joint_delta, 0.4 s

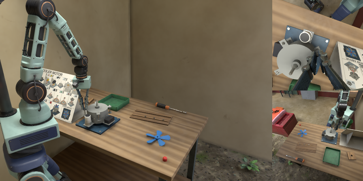R joints -7 12 17 138 -6 31 -29, 318 126 131, -1 1 -100, -84 54 1, 9. Torso joints 392. Base. Camera -111 -1040 742, 52 76 -39, 82 -57 0

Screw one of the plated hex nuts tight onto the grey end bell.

R412497407498535501982498
